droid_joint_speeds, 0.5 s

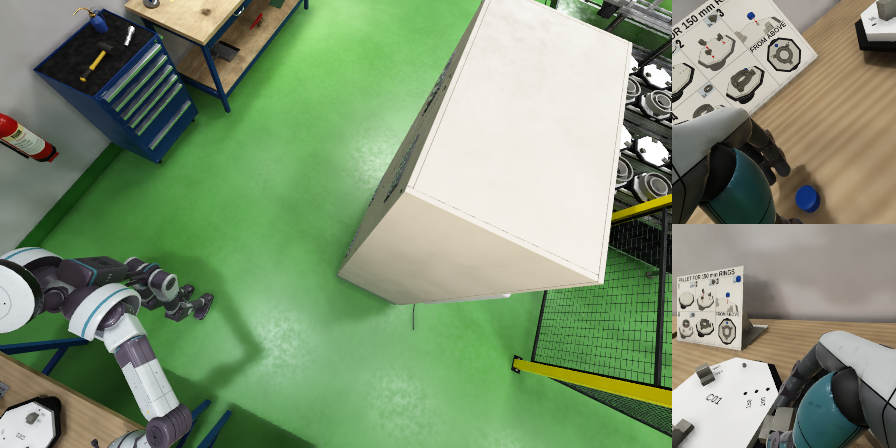R joints 54 62 -43 97 100 -43 17, 707 -277 143, -12 67 -73, 98 17 0, 24, tips 21 34 153, 29 78 155, 6 79 154. L joints 117 64 -131 105 51 -27 52, 694 350 52, 3 -1 -100, -96 29 -3, 50, tips 22 -22 153, 30 -93 154, 6 -93 154. Torso joints 523. Base. Camera -265 916 1769, -33 -3 -95, -39 92 11

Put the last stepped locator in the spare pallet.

[0.40, -0.61, -0.14, -0.61, 0.09, -0.50, -0.50, 0.92, 0.000, 0.000, 0.000, 0.000, 0.000, 0.000, 0.000, 0.000, 0.000, 0.01, 0.00, 0.00, 0.01, 0.00, -0.01, 0.00, 0.58, 0.000, 0.000, 0.000, 0.000, 0.000, 0.000, 0.000, 0.000, 0.000, -0.002, 0.000, 0.000, 0.000]
